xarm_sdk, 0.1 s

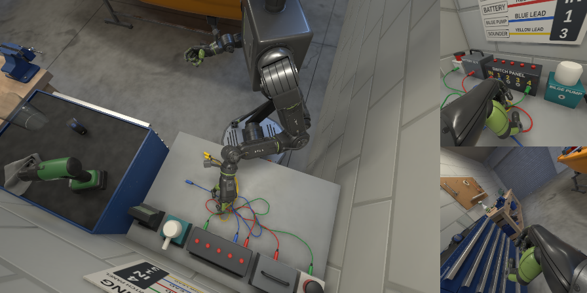R 357 -189 142, 70 65 -29, 68 -73 -2, 15, tips 17 25 107, 17 68 107, 6 44 74, -10 40 66, -21 39 59. L 310 511 72, 54 25 -80, 24 -96 -14, 15, tips 17 -26 107, 17 -68 108, 6 -44 74, -10 -40 66, -21 -39 59. Base. Camera 240 635 954, 2 -39 -92, -99 13 -7
right.set_servo_cartesian([356.6, -189.1, 142.4, -175.4, -72.8, 38.4])
right.set_gripper_position(135)
right.move_thumb(17.1, 25.4, 106.5)
right.move_index(17.2, 67.8, 107.4)
right.move_middle(6.5, 43.5, 74.0)
right.move_ring(-10.3, 40.3, 66.2)
right.move_little(-21.2, 39.3, 59.2)
left.set_servo_cartesian([310.2, 511.1, 72.5, -169.9, -35.6, 7.9])
left.set_gripper_position(135)
left.move_thumb(16.9, -25.6, 106.5)
left.move_index(17.1, -68.2, 107.6)
left.move_middle(6.4, -43.7, 74.2)
left.move_ring(-9.6, -39.8, 66.2)
left.move_little(-21.0, -39.5, 59.5)
base.move(0.0, 0.0, 0.0)

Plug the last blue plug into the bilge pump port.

right.set_servo_cartesian([356.5, -188.7, 142.6, -175.4, -72.9, 38.4])
right.set_gripper_position(139)
right.move_thumb(17.1, 25.1, 106.8)
right.move_index(17.2, 67.7, 107.4)
right.move_ring(-10.3, 40.4, 66.2)
right.move_little(-21.7, 39.5, 58.8)
left.set_servo_cartesian([324.9, 492.0, 69.1, -171.6, -37.3, -0.1])
left.set_gripper_position(136)
left.move_thumb(16.5, -24.9, 106.3)
left.move_index(16.8, -68.1, 107.6)
left.move_middle(6.4, -43.6, 73.5)
left.move_little(-21.6, -39.5, 59.6)
